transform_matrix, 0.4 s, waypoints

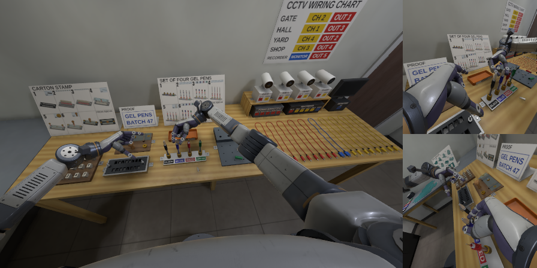R 549 59 135, -82 38 -43, 48 86 -17, 10, tips 15 29 125, 15 65 126, 7 44 74, -10 40 66, -22 39 59. L 532 241 154, 3 -73 -68, -92 25 -30, 71, tips 15 12 123, 15 -105 124, 6 -43 74, -10 -40 66, -21 -39 60. Base. Head -7 49. Camera 128 -9 654, 66 -8 -75, -12 -99 0
right matrix: -0.305 0.485 -0.820 0.549 0.348 0.858 0.378 0.059 0.887 -0.170 -0.430 0.135; gripper: 0.010; thumb: 0.015 0.029 0.125; index: 0.015 0.065 0.126; middle: 0.007 0.044 0.074; ring: -0.010 0.040 0.066; little: -0.022 0.039 0.059
left matrix: -0.391 -0.920 0.029 0.532 -0.635 0.247 -0.732 0.241 0.667 -0.304 -0.681 0.154; gripper: 0.071; thumb: 0.015 0.012 0.123; index: 0.015 -0.105 0.124; middle: 0.006 -0.043 0.074; ring: -0.010 -0.040 0.066; little: -0.021 -0.039 0.060
base: 0.000 0.000 0.000
head: -0.120 0.849

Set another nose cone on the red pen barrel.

right matrix: -0.344 0.554 -0.758 0.585 0.386 0.820 0.424 0.021 0.856 -0.146 -0.496 0.161; index: 0.015 0.064 0.126; middle: 0.006 0.044 0.074
left matrix: -0.531 -0.847 -0.014 0.517 -0.651 0.419 -0.633 0.191 0.542 -0.328 -0.774 0.170; gripper: 0.044; thumb: 0.015 -0.006 0.125; index: 0.015 -0.084 0.126
